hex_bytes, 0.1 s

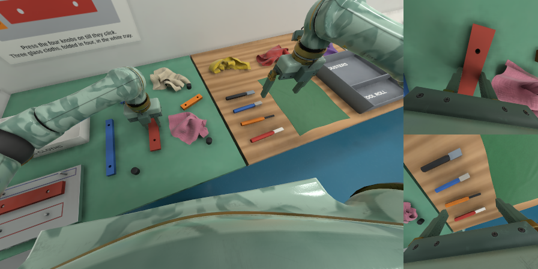R 273 342 350, 0 100 0, 98 0 17, 110. L -196 460 287, 0 100 0, 97 0 25, 38. Base. Head -10 62. Camera 1283, 0 88 47, 100 0 0

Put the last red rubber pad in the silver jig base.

8008008008008008000007F57F07207FF80380FB96800800800800800
